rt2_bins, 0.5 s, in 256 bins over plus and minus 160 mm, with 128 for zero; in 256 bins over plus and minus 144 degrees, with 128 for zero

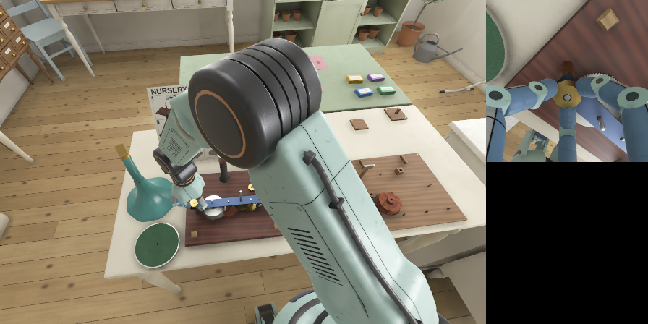R 386 310 89, 0 0 -100, 25 -97 0, 21, tips 0 -19 145, 16 9 146, -16 10 145. Base. Head -8 54. Camera 43 199 759, 58 -8 -81, -14 -99 0

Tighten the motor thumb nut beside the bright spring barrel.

0 128 128 127 128 128 88 244 128 128 128 128 128 128 128 128 128 128 128 128 128 128
